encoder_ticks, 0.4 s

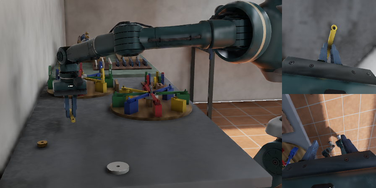R joints 97 46 -91 93 -86 93 -106, 499 -235 178, 1 0 -100, -46 -89 0, 69. L joints 85 63 -101 57 -83 75 -25, 497 544 43, 0 0 -100, 33 95 0, 11. Torso joints 367. Base. Camera -636 1100 427, 77 -59 -24, -61 -79 0
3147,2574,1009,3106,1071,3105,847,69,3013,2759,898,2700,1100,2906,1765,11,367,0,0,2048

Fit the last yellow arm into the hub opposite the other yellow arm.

3147,2574,1009,3106,1071,3105,847,69,3072,2797,913,2815,1067,2967,1641,0,367,0,0,2048
